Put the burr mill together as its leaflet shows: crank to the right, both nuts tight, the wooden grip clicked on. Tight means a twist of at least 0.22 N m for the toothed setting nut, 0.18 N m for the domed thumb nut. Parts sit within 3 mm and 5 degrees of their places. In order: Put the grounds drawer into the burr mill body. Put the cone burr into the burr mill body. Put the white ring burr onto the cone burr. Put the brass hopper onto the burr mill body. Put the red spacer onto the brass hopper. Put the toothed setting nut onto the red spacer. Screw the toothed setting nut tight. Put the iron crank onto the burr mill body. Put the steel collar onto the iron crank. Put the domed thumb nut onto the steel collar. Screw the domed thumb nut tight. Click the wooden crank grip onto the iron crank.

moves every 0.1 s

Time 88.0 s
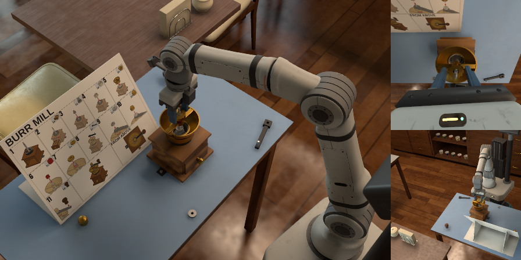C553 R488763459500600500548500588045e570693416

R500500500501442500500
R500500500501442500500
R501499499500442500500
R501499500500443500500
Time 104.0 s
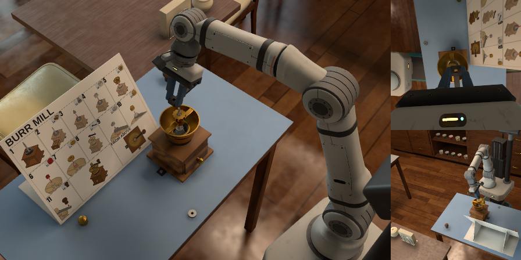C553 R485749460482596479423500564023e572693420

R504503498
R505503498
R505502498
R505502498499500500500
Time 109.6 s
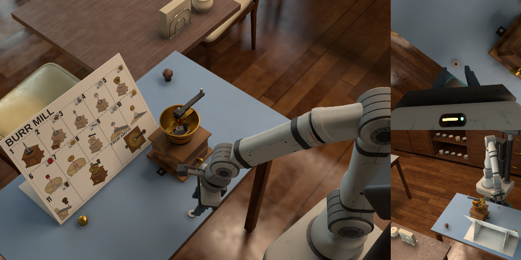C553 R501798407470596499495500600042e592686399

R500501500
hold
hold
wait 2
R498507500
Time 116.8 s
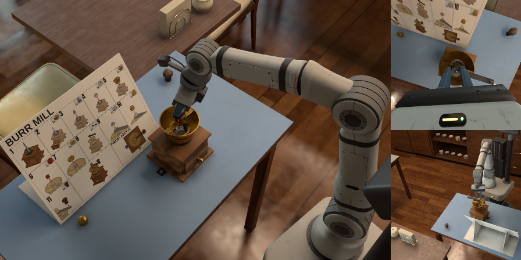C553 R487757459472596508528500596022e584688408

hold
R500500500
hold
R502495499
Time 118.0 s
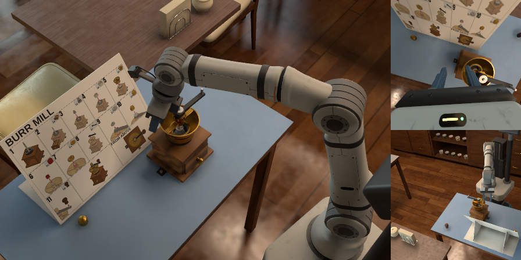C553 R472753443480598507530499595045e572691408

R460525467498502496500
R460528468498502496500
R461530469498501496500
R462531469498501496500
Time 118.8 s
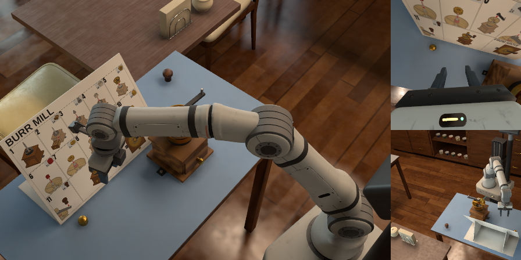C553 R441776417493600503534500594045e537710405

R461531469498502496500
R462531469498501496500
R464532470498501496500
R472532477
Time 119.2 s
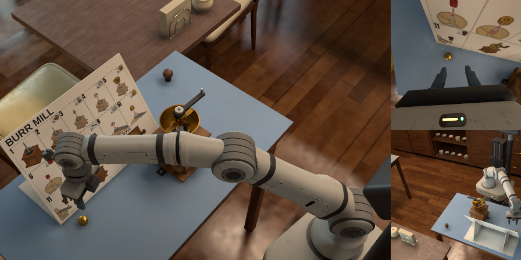C553 R426789404499600501536500593045e519730401

R484529487499500499500
R495520496
R499511499
R500504500
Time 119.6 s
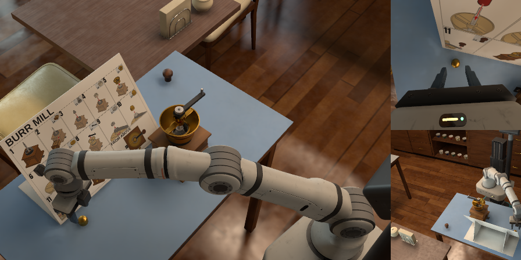C553 R422797401500600500536500593045e514738400

hold
hold
hold
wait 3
R500508500
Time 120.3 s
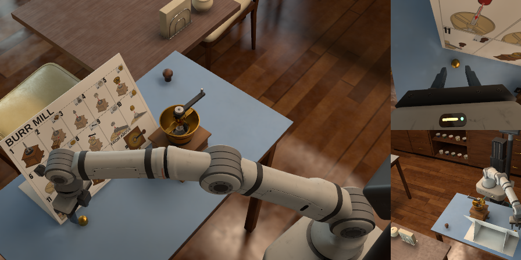C553 R421798401500600500536500593045e515738400

R500516499
R501523499500501500500
R501524499
R501521500
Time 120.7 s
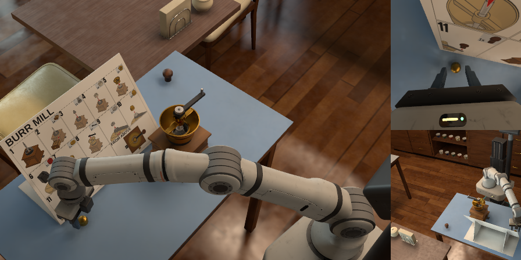C553 R422806401500600500537500593045e514738400

R500517500
R500510500
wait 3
R500500500500500500469
hold
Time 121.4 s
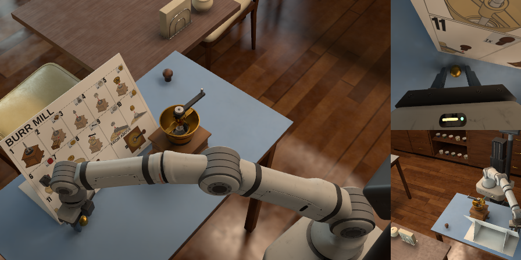C553 R422811401500600500537500593045e514739400

hold
hold
hold
hold
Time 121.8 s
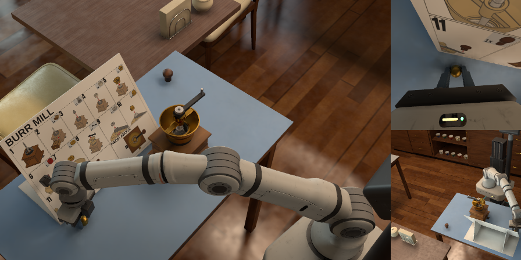C553 R422811401500600500537500593027e514739400

hold
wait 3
R501489500
R503478502500498500500
R511467509500493500500
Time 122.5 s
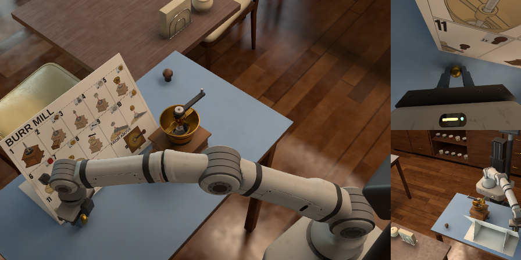C553 R422807401500600500536500593027e515737400

R521463518500488500500
R531462526500484500500
R535463529500481500500
R537466531500480499500
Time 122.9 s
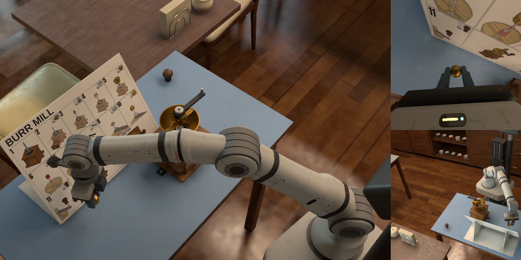C553 R431794408499600500520500598027e525722404

R537466531500479499500
R537466531501479500500
R537466531501480500500
R537466531500480499500
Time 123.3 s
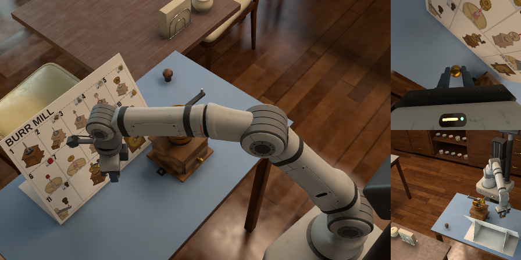C553 R447779423499600500487500599027e539709408

R536466531500480499500
R536466530500480500500
R537466530501480500500
R537466531501479500500
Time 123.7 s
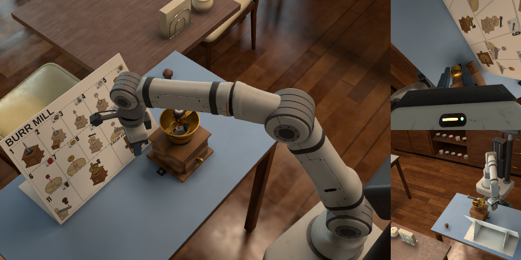C553 R462766435499600500460500592027e552700412

R536467531500479499500
R537467531500480499500
R536467531500480500500
R537468531501480500500
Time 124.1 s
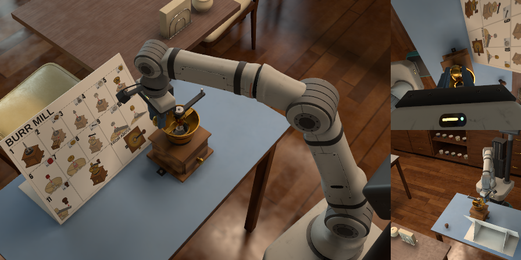C553 R476752448500600499436500577027e563695414

R535473529501481500500
R524491520501486499500
R511509510500493499500
R502514503
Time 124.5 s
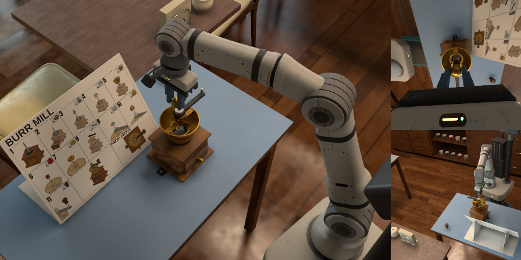C553 R486748456500600500422500562027e569693415

R500508501500500500500
hold
hold
hold
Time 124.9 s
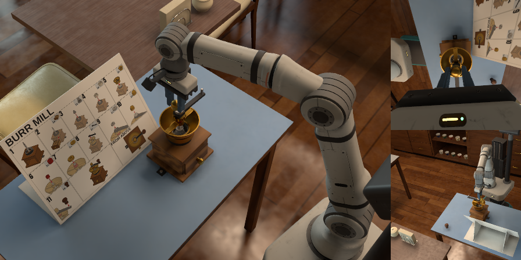C553 R486750457500600500422500562027e569693415

hold
hold
R501501501
R502502502
R503503503
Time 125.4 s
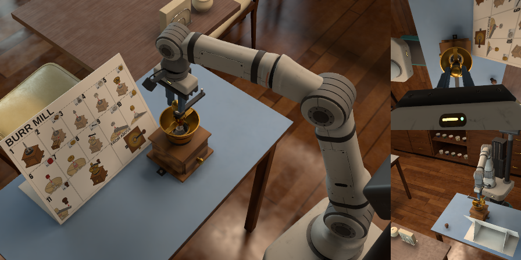C553 R487750457500600500422500562027e570693415

R503503503
R503504503
R503504503
R502504503
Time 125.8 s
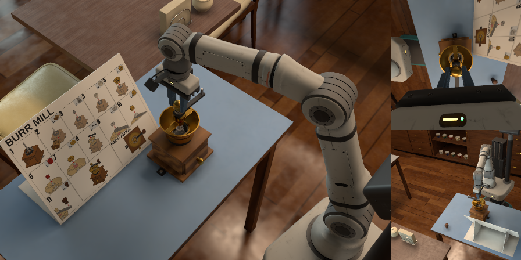C553 R488752458500600500422500562027e570692415

R502505502
R501505501
R501505500
R500504500
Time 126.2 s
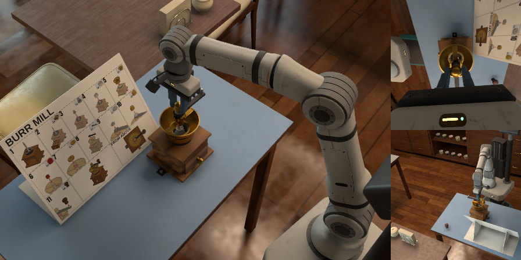C553 R488754459500600500422500562027e570692415

hold
hold
hold
R500501500
hold
R500500500
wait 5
R500500500500514500500
R500500500500531500500
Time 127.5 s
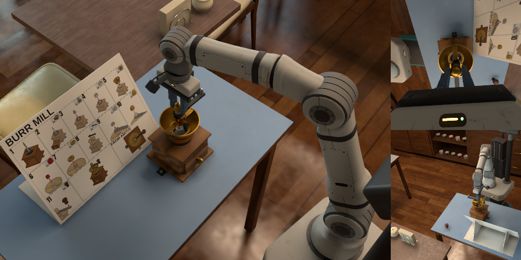C553 R488755459500600500426500567027e570692415

R500500500500546500500
R500500500500554500500
R500500500500558500500
R500500499500560500500
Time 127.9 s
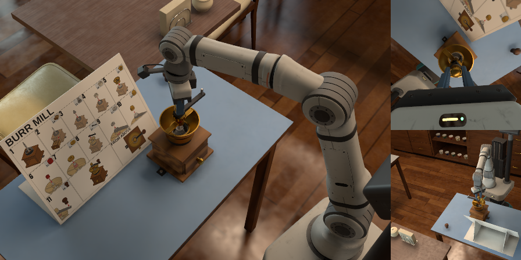C553 R488755459500600500487500599027e570692415

R501500499500560500500
R501500499500560500500
R501500499500559500500
R501500499499559500500
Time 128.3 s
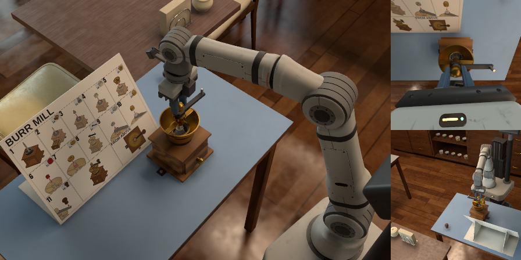C553 R488755459500600501564499576027e570692415

R500500499499560500500
R500500499499560500500
R500500498500560500500
R500500498500559500500
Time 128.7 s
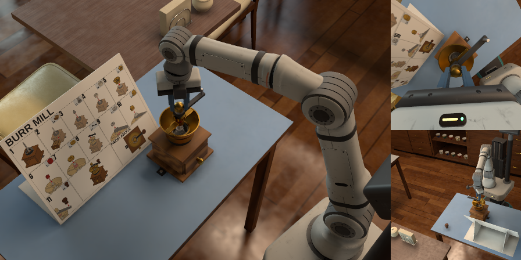C553 R488755459501600500599499514027e570693415

R500500498500559501500
R500500498499560501500
R500500498499560501500
R499500499499560500500
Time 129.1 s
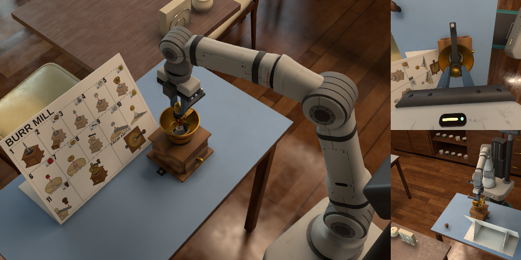C553 R489755459500600500577500437027e570692415

R499500499499559500500
R499500499500558500500
R499500499500552500500
R499500499500542501510
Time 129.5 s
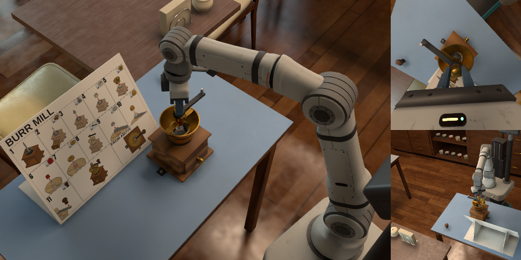C553 R489755459501600500499500400027e570692415

R499500499500525501508
hold
hold
hold
hold
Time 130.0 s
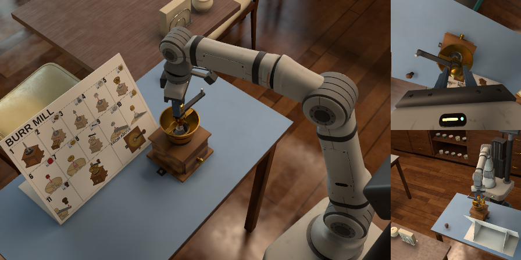C553 R488755459500600500477500403035e570692415

R500500500500486500500
R500500500500470500500
R500500500500455500500
R501500500500447500500
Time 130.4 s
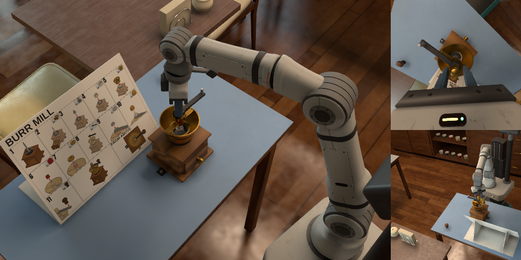C553 R488755459500600500504500400035e570692415

R501500500500443500500
R500500500500442500500
R500499500501442500500
R500500500501442500500
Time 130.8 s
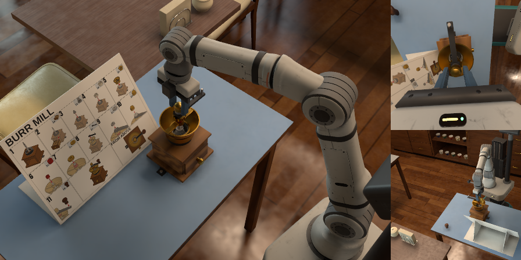C553 R488755459500600500580500440035e570692415

R500500500500442500500
R500500500500442500500
R500500500500443500500
R501499500500443500500
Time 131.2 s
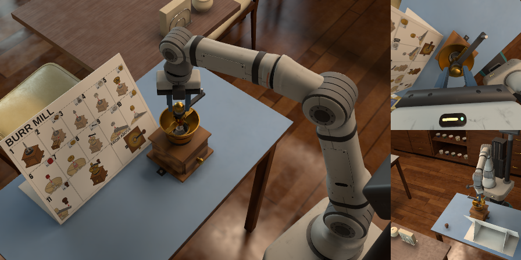C553 R489755459500600500599500516035e571692415

R500500500500442500500
R500500500501442500500
R500500500501442500500
R500499500500442500500
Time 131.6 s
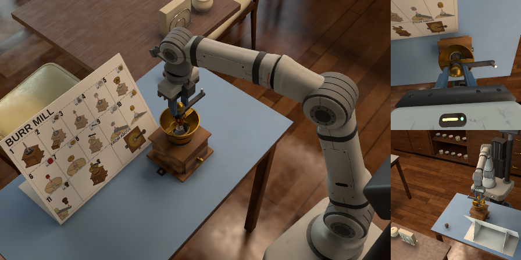C553 R489755459500600500557500582035e571692415

R500500500500442500500
R500500500500442500500
R500499500501442500500
R500500500501442500500
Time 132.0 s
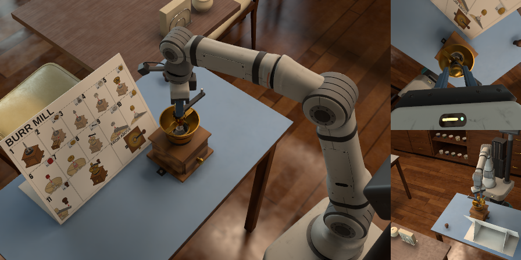C553 R488755459500600500480500598035e570692415

R500500500501443500500
R500500500500443500500
R500500500500442500500
R500500500500442500500
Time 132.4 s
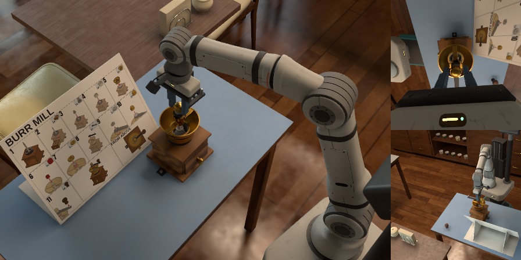C553 R488755459500600500416500554035e570692415

R500499499500442500500
R500499500500442500500
R500500500501442500500
R501500500501444500500
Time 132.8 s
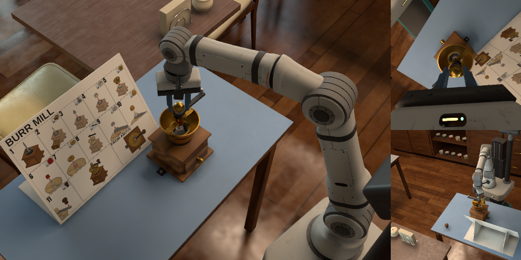C553 R488755459500600500403500476035e570692415

R500500500500450500500
R500500500500460500500
R500500500500476500500
hold
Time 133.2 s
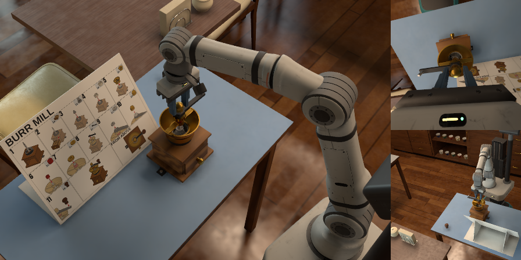C553 R488755459500600500431500428035e570692415

hold
R500500500500500500480
hold
hold
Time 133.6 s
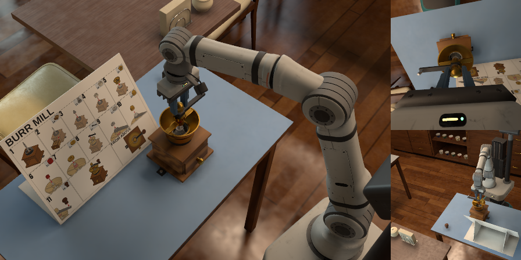C553 R489755459500600500432500427028e570692415

hold
hold
hold
R500499499500515501500
R500499499500531501500
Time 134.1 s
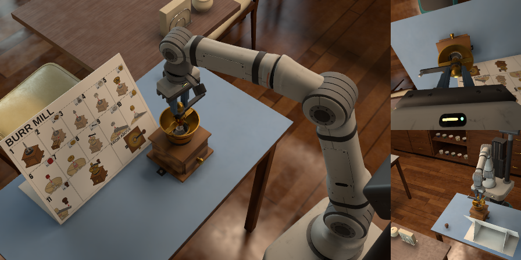C553 R489755459500600500423500436027e570692415

R500500499499545500500
R500500499499553500500
R500500500499557500500
R500500500500558500500
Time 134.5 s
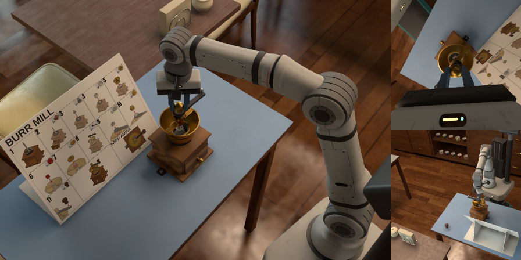C553 R489755459500600500400500503027e570692415

R500500500500558500500
R500500500500558500500
R500500500500558500500
R500500500500558500500
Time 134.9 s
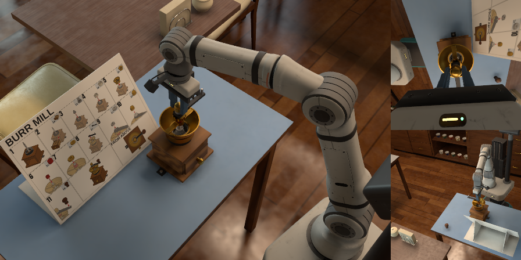C553 R488755459500600500433500574027e570692415

R500500500500558500500
R500500499500558500500
R500500499500558500500
R500500499500558500500
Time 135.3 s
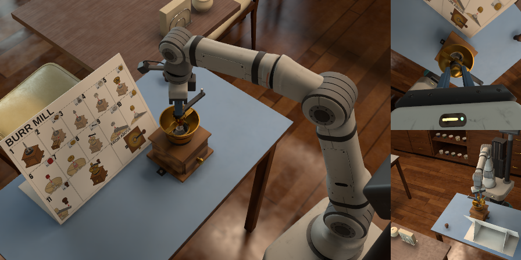C553 R488755459500600500508500600027e570692415

R500500499500558500500
R500500499500558500500
R500500499500557500500
R500500499500557500500
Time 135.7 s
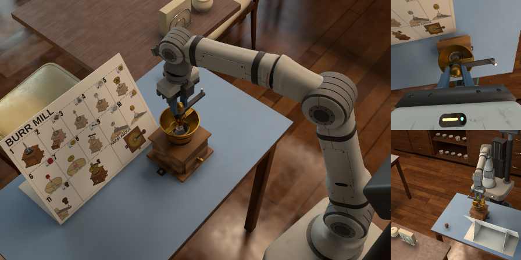C553 R488755459501600500577499564027e570692415

R500500499500558500500
R500500499500558500500
R500500499500558500500
R500500499500558500500
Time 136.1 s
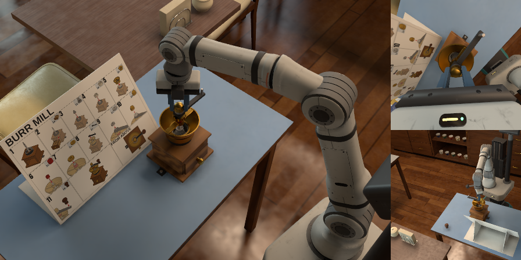C553 R489755459501600500599499489027e570693415

R500500499500558500500
R500500499500558501500
R500500499500558501500
R500500499500558500500
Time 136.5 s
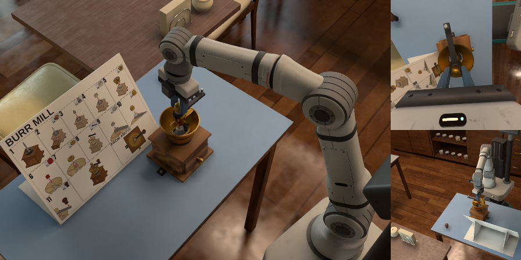C553 R489755459500600500561500420027e570692415

R500500499500558500500
R500500499500557500500
R500500499500550500500
R500500499500540500510
